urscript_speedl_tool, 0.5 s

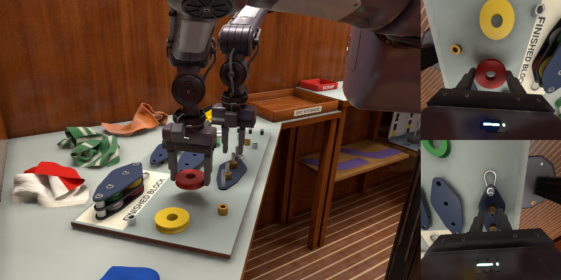R 63 341 790, 0 100 0, 96 0 -26, 31. L -45 346 639, 0 100 1, -96 -1 28, 69. Base. Camera 416, 0 37 93, 100 0 0

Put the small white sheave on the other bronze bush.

speedl(in_tool([0.187, -0.078, -0.040, 0.01, 0.00, -0.42]), a=5) # right
rq_move(112) # right
speedl(in_tool([-0.199, -0.073, -0.045, 0.01, 0.00, 0.02]), a=5) # left
rq_move(121) # left
set_base([0.000, 0.000, 0.000])
